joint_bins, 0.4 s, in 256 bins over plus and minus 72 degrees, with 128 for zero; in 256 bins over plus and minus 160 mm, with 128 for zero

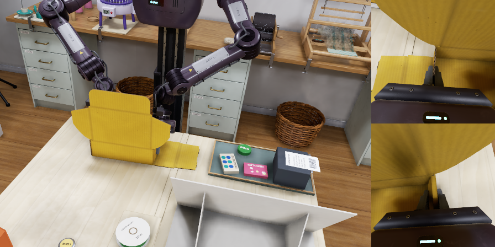R joints 59 39 -95 88 -31 -41 118, 561 -147 37, 53 2 -85, 0 -100 -3, 21. L joints 61 27 -101 84 -33 -48 126, 551 73 32, 56 0 -83, -1 -100 0, 2. Torso joints 908. Base. Camera 1446 262 804, -81 -8 -57, -15 99 8

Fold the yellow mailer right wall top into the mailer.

128 128 128 128 127 128 128 20 128 129 129 130 126 127 129 0 128 128 128 128
